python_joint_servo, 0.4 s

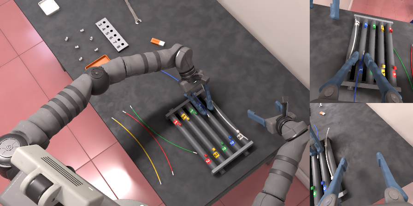R joints 53 35 -40 59 -116 76 -72, 738 -270 78, 41 57 -71, 80 -60 -2, 100. L joints 77 4 -98 38 -69 80 -112, 626 -78 53, -21 -64 -74, -95 31 0, 19. Camera 39 -349 1539, 30 28 -91, 58 -81 -6
right.servo_j([0.923, 0.619, -0.695, 1.028, -2.018, 1.321, -1.255])
right.gripper.move(0.100)
left.servo_j([1.341, 0.073, -1.709, 0.655, -1.209, 1.392, -1.953])
left.gripper.move(0.019)

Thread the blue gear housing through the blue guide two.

left.servo_j([1.341, 0.076, -1.708, 0.661, -1.209, 1.389, -1.950])
left.gripper.move(0.000)
